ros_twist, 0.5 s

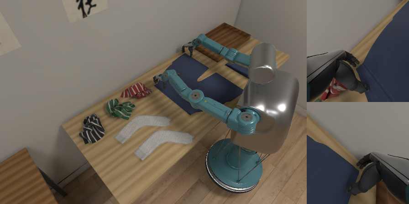R 736 -442 34, 1 0 -100, 96 -29 1, 72, tips 15 3 124, 21 90 125, 4 90 125. L 747 3 36, 3 -1 -100, -96 29 -3, 72, tips 15 -3 124, 21 -90 126, 4 -90 125. Base. Camera 183 984 1223, 34 -53 -78, -85 -52 -2

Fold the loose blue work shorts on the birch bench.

right_twist: {linear: {x: -0.018, y: 0.010, z: -0.029}, angular: {x: 0.00, y: 0.00, z: 0.00}}
right_gripper: {position: 0.072}
right_thumb: {thumb_x: 0.000, thumb_y: 0.000, thumb_z: 0.000}
right_index: {index_x: 0.000, index_y: 0.000, index_z: 0.000}
right_middle: {middle_x: 0.000, middle_y: 0.000, middle_z: 0.000}
left_twist: {linear: {x: -0.014, y: 0.003, z: -0.032}, angular: {x: 0.03, y: 0.07, z: 0.00}}
left_gripper: {position: 0.072}
left_thumb: {thumb_x: 0.000, thumb_y: 0.000, thumb_z: 0.000}
left_index: {index_x: 0.000, index_y: 0.000, index_z: 0.000}
left_middle: {middle_x: 0.000, middle_y: 0.000, middle_z: 0.000}
cmd_vel: {linear: {x: 0.000, y: 0.000}, angular: {z: 0.000}}
